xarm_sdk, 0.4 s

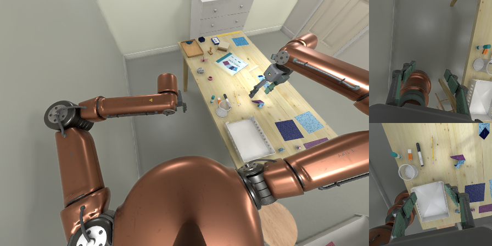R 459 -564 1026, 4 -1 -100, 0 -100 1, 89. L 517 -79 967, 18 -9 -98, -12 -99 7, 89. Camera 141 -19 1576, 43 -13 -90, -29 -96 0
right.set_servo_cartesian([459.5, -564.4, 1026.0, 179.7, -2.1, 0.0])
right.set_gripper_position(551)
left.set_servo_cartesian([516.8, -78.9, 966.9, 175.9, -10.7, -6.3])
left.set_gripper_position(551)

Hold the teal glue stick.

right.set_servo_cartesian([498.2, -526.9, 1002.2, 179.9, -4.9, 0.1])
right.set_gripper_position(305)
left.set_servo_cartesian([526.0, -138.9, 924.6, 171.6, -24.5, -13.0])
left.set_gripper_position(286)
